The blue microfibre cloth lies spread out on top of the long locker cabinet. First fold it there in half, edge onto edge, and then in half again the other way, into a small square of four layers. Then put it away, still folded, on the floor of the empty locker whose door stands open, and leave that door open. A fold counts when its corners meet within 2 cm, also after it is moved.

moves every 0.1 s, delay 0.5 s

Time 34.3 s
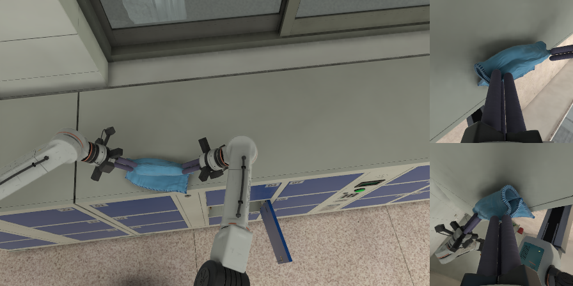C568 R470774333426567498567574502009e500707240 L426776337557582502582443502009e311733276

R499515505 L499512504
R498510502 L498508502
R498505500 L498504500
R499501500
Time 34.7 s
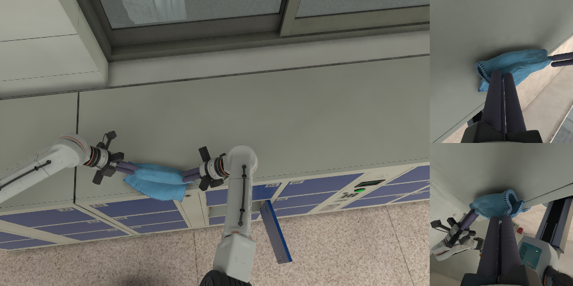C568 R470779328426567498567574502009e502704236 L426782336557582502582443502009e310735276

hold
hold
hold
hold
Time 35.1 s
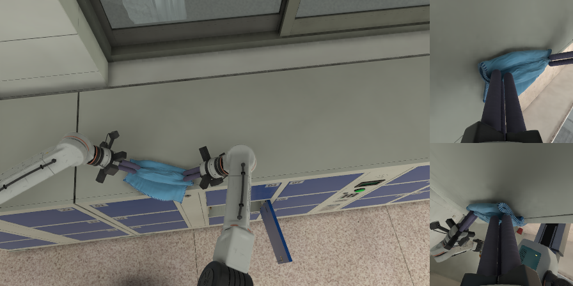C568 R470786330426567498567574502009e502708240 L426787338558582502582442502009e311738277

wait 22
L499500500500500500512
L500500500500500500525
L501499500
L502498500500500500530
L502500500
L502500500
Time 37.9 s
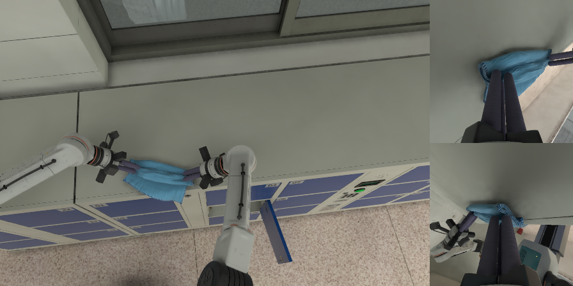C568 R470786331426567498567574502009e502709240 L426787338558582502582442503009e311739278

L501497499
L500492499
L499487498
L497484498
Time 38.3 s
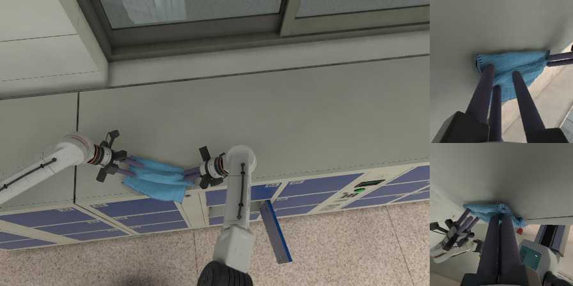C568 R470786331426567498567574502009e502709240 L427786339558581502581442503045e312738278

L497488499
hold
L499499499
hold
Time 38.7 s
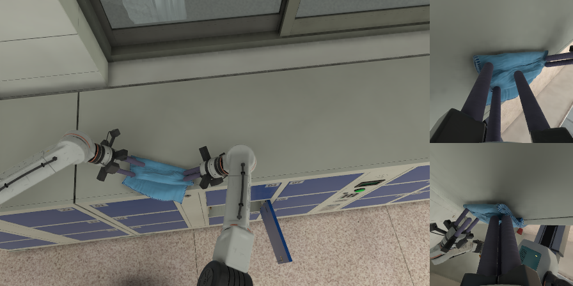C568 R470786331426567498567574502009e502709240 L428785340558582502582442503046e313738278

hold
L501500491500503500500
L503502485500506500497
L504505485500506500500
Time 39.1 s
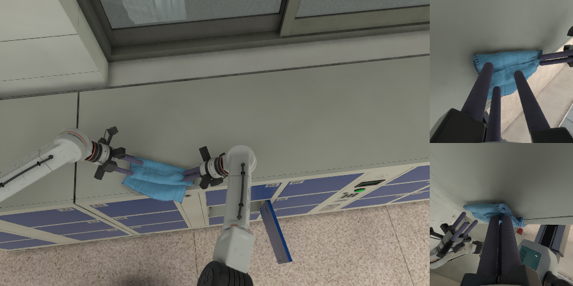C568 R470786331426567498567574502009e502709240 L427780339558582502582442503046e313735277

L502508489500505500500
L501510494
L499509497500501500491
L498505498
L498502499500500500491
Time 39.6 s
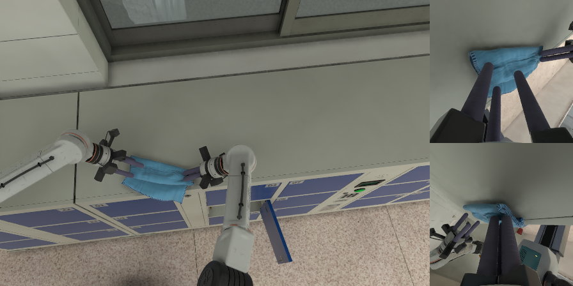C568 R470786331426567498567574502009e502709240 L428781336558582499582442499044e313736277

L497501499
L497500499500500500490
L497500500
L496500500501500500492
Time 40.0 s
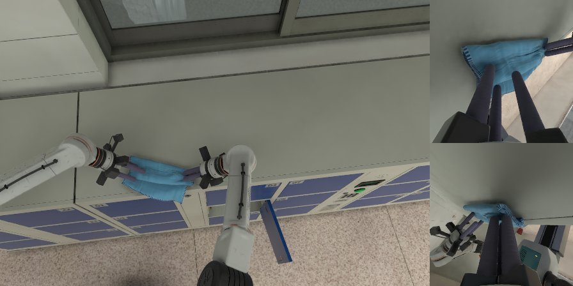C568 R470786331426567498567574502009e502709240 L429785334557582496582443495034e313738278

L496501499500500500492e500507502
L497501499
L497501499500500500495
L498499499501500500495
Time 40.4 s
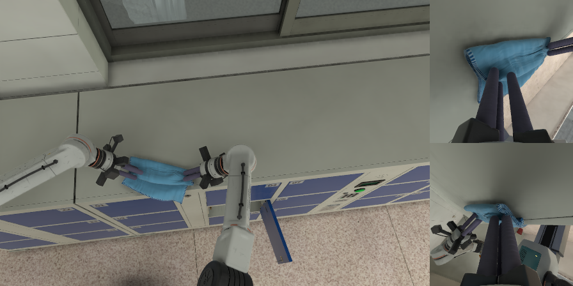C568 R470786331426567498567574502009e502709240 L429786333557582496582443495015e312738278

L499498499501500500495
L499497499
L499493501
L499489503
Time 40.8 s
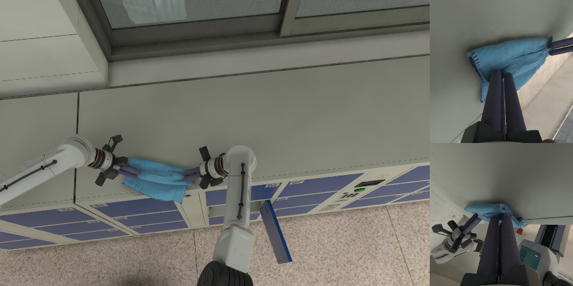C568 R470786331426567498567574502009e502709240 L428787334557582496582443495009e311740278

L499486505
L499487506
L499491504
hold
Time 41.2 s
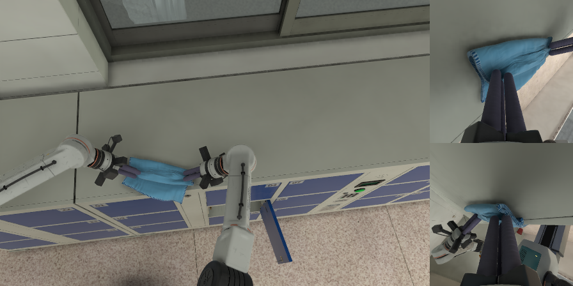C568 R470786331426567498567574502009e502709240 L427786334557582497582443495009e311739278

L499499499
hold
R499498499 L499499500500499500500
R499491504501500497500 L498495505501497501500
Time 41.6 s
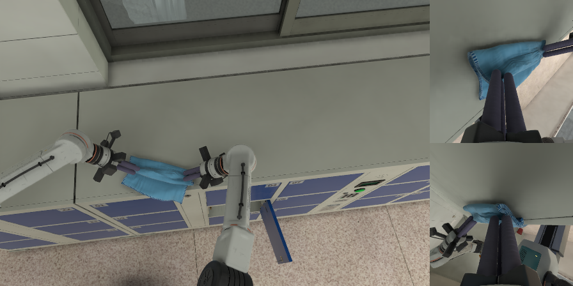C568 R470786331426567498567574502009e502709240 L427781336557582497582443495009e313737278

R498484510502500495500 L497491511502495502500
R497479516503500493500 L496489518504495503500
R497479521505500491500 L495491523506495504500
R496485526506501490500 L496494525507496504500
R496493530506501490500 L496497526507498504500
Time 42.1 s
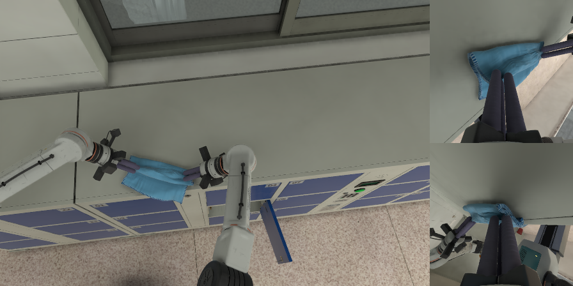C568 R470786331426567498567574502009e502709240 L428781337557582497582443495009e314737278

R496497532507501491500 L496500527506499504500e521505504
R496499533508502491500 L496501527506499504500e520507504
R497501532508502491500 L496502525507499504500
R497502530507501492500 L497503523507499503500
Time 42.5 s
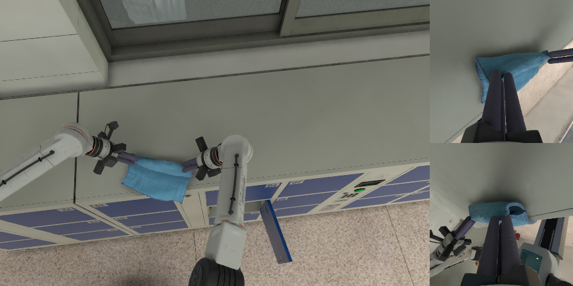C568 R469778338433574501574567505009e496706242 L427777345553584505585447498009e318733277

R497505529506501493500 L497505522506499503500
R496507528506502494500 L497507521505499503500
R497507524506502495500 L497507518504499502500
R498506518505501496500 L497505513503499502500
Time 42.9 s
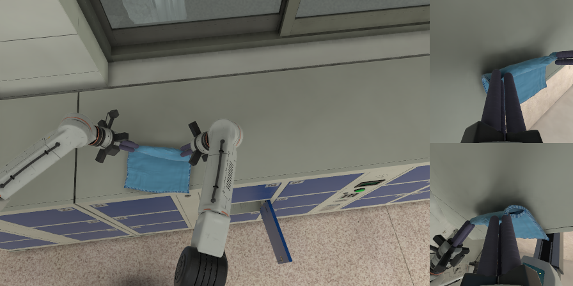C568 R468777352444582510583555510009e487707249 L425777357548587514588452496009e325733278

R498502509 L498501506
R498499501501501499500
L499498498501500500500
hold
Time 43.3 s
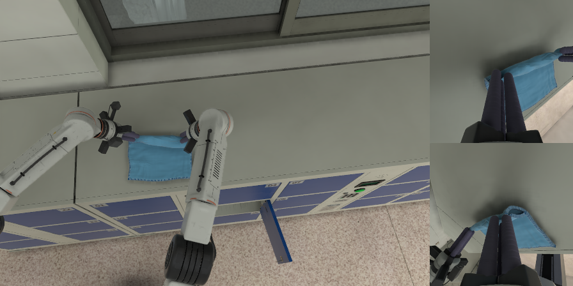C568 R467779366454587518589545513009e480713257 L424780368543587522590457493009e333735279

hold
hold
hold
R500490496498498501500 L500491493499499499500
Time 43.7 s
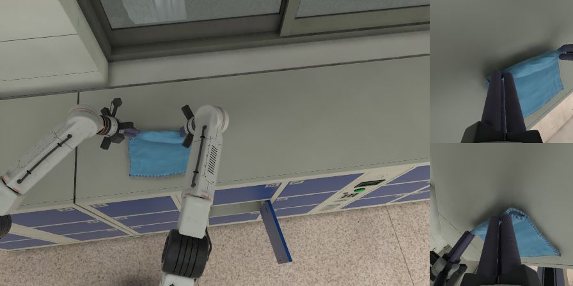C568 R467781372457588522590541513009e478716260 L424782372541588524591459492009e336736279

R500482492497497501500 L501482486497499498500
R501482483495497503500 L500482477494499497500
R500486474492498504500 L500488469492499495500e485500500
R500492469491499505500 L501493467492500494500
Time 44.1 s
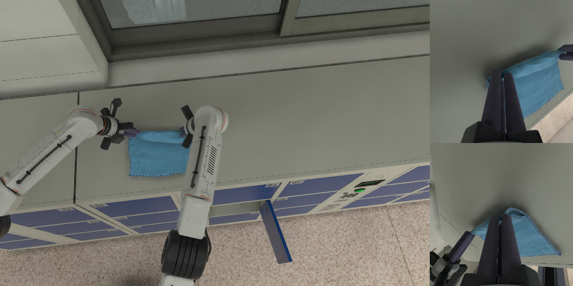C568 R467781372457588522590541513009e478716259 L424781372541588525591459492009e336736279

R500497467491499505500 L501498466492501494500
R500500468492499504500e508493493 L501500467492501494500
R500501471493499504500e505494494 L501501469493501495500
R500501473494499504500 L500502472494501496500
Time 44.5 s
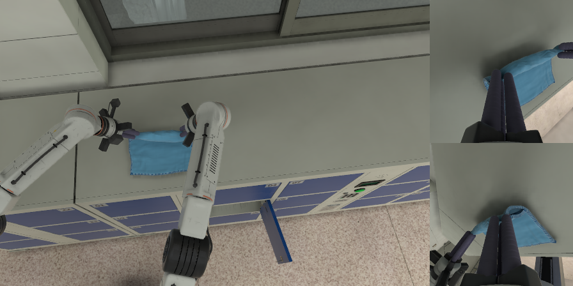C568 R467776369455587517589543514009e479717260 L425776367543588521590457495009e333733278

R500501475495499503500 L500502474495501496500
R500501477496500502500 L501502476496501496500
R500501481496500502500 L500501480497500497500
R500500488 L499500488
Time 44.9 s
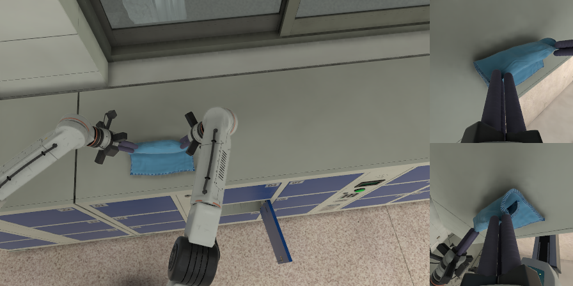C568 R468774355448585505585551509009e483712254 L426775352551585512586449501009e322732277

hold
L499500499499500500500
hold
L499499499
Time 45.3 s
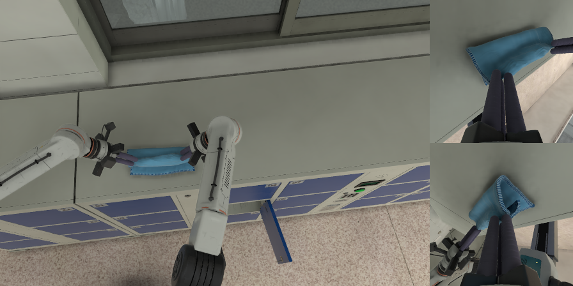C568 R468775345444583499583556506009e487707249 L426776341556583505583444504009e314733276

hold
hold
hold
hold
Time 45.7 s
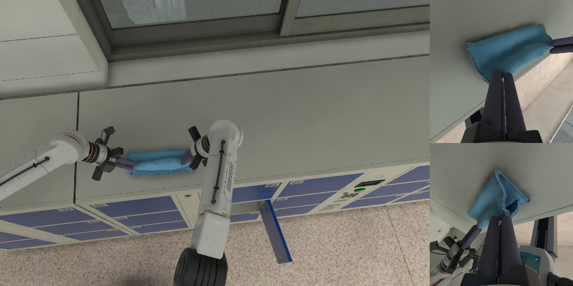C568 R469776342443582497582557505009e488706248 L426777338557582503582443505009e312733276

R500499495500499500500 L500498498500499500500
R501498491500498500500 L500497497500498500500
R501499489500498500500 L500498496
R500501489 L499501496
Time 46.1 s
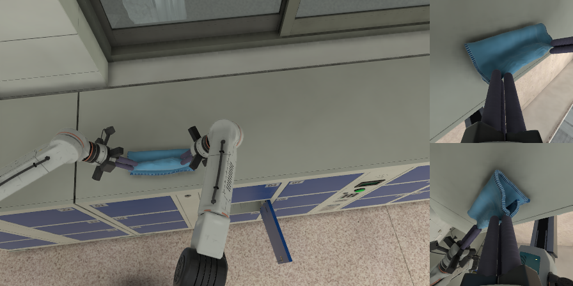C568 R469776342443582497582557505009e488706248 L427777338557582503582443505009e312733276

R499506495 L499505498e500509503
R498509503 L498509501
R497511509 L498511504
R498511510 L498510505
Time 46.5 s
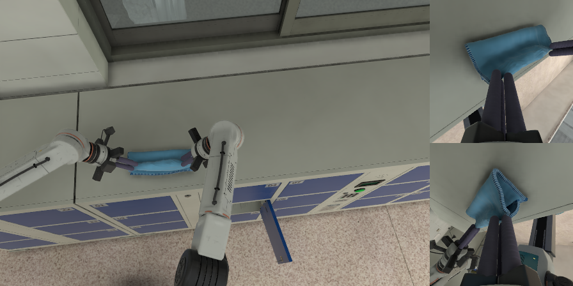C568 R469776340443582496582557506009e489705247 L427776338557582504582443507009e312732276

R498510511 L499510504
R498510511 L499511504
R498510510 L499510505
R498509508 L498509505
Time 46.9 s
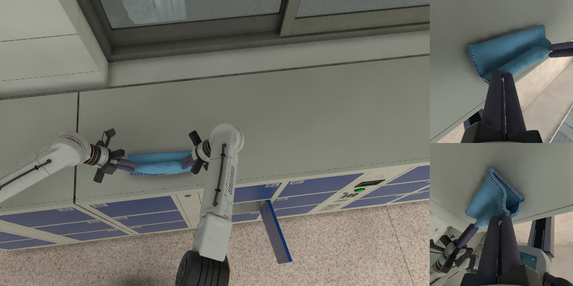C568 R469779340443582495582557506009e489705246 L427779338557582504582443507009e311734276

R498506505 L498506502
R499503502 L499503500
L499501500501500500500
hold
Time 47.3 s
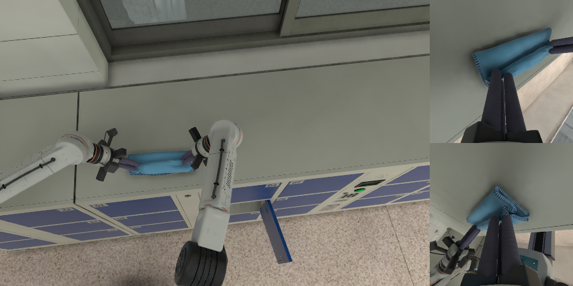C568 R469784345443582495582557506009e488711252 L427785341557582504582443507009e312736277

hold
R499501500500500500510 L499501500500500500510
R498501501500500500521 L500501501500500500520
R497500502 L501501502
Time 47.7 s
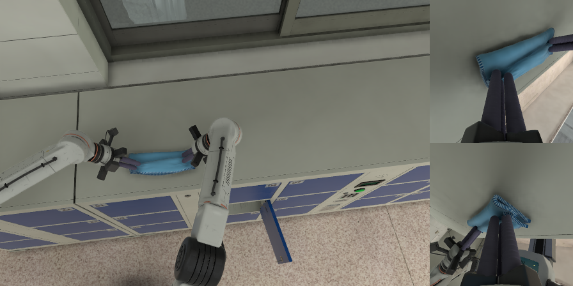C568 R469786348443582495582557507009e487715255 L426786342557582504582443507009e313738278

R497499503500500499526 L501500503500500500527
R497499503 L501501503
R496499503500500500510 L501502503500500501511
R496499504 L501501503
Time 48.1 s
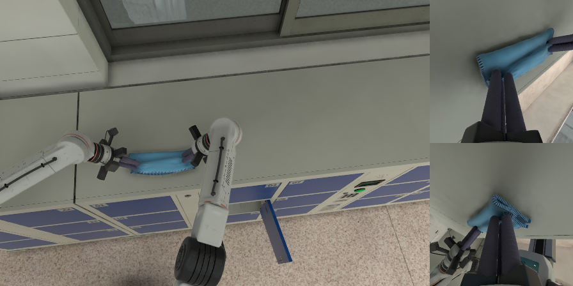C568 R468786348443582495582557507009e487715255 L426786342558582505581442507009e312738278

R497499504500500500511 L501502503501500501511
R497498504 L501501503
R497499503500500500510 L501501503500501500511
R497498503 L501501504
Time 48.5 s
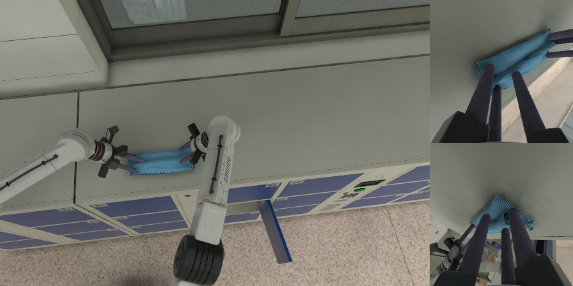C568 R467786350443582495582557506045e486717257 L427786344558582504581442507044e314738278

R497498503501500500511 L501502503501500500511
R496498503 L501500503
R496498502 L501501503501500501500
R497498502
